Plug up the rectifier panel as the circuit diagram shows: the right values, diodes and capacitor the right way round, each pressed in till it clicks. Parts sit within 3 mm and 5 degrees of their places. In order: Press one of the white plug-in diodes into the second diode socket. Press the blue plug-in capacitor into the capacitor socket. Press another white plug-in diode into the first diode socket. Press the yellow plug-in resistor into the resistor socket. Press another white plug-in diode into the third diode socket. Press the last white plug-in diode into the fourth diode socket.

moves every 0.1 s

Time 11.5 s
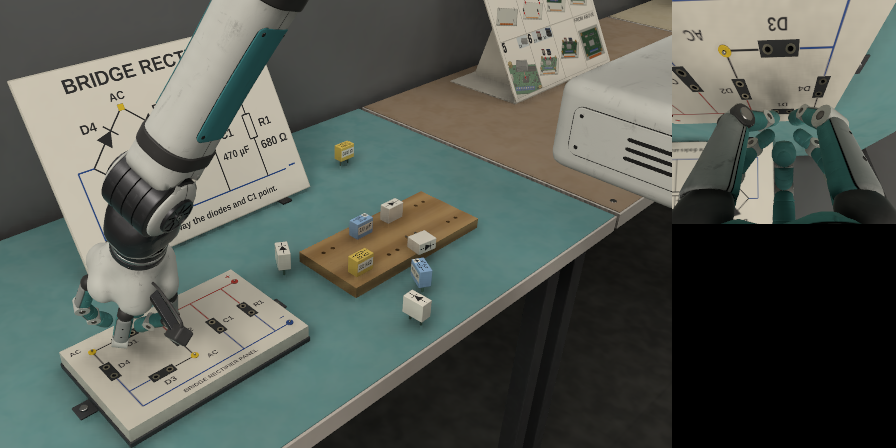C532 R437640423469589534409462515026t500478646i522493646m512516647r512483593l481494646e520503405

R517496509493511502500
R530494517487522503500
R542492524481532504500
R547491527479538505500
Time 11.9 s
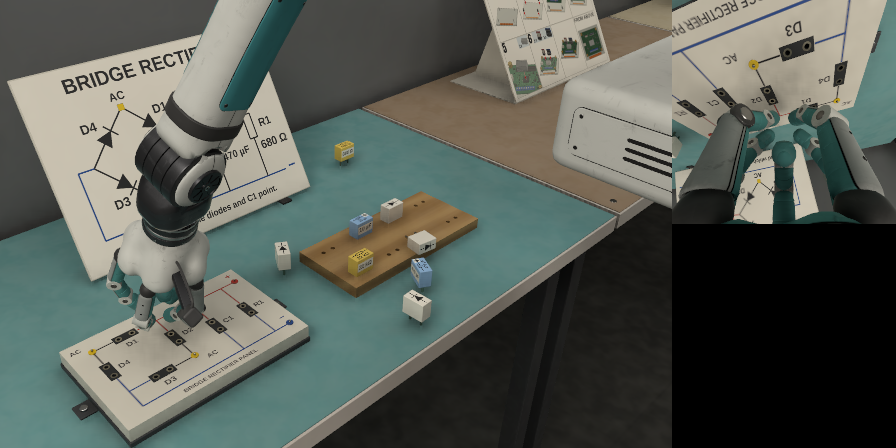C532 R448638429473593526420464549026t500478646i522493646m512516647r512483593l481494646e522494411

R549492529480541505500
R549492529481543505500
R549492529482543505500
R548493529484543506500
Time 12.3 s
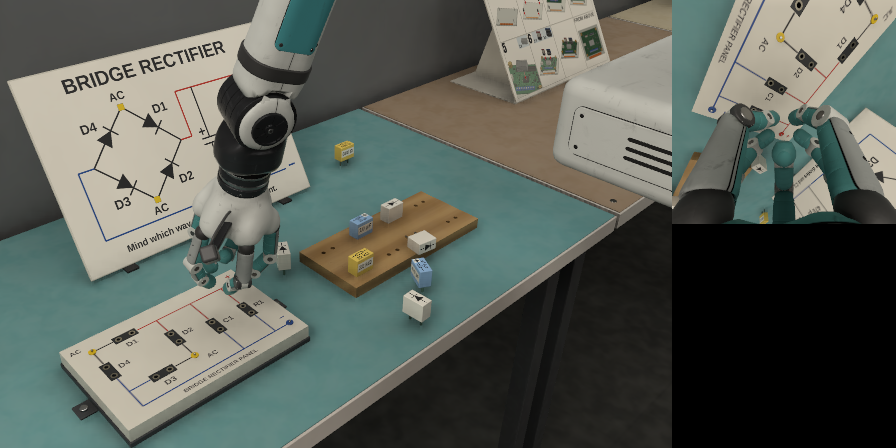C532 R469635441478597513469480593026t500478646i522493646m512516647r512483593l481494646e529483424

R548494528485544506500
R548495528486544506500
R548495528488544506500
R548495529489544505500
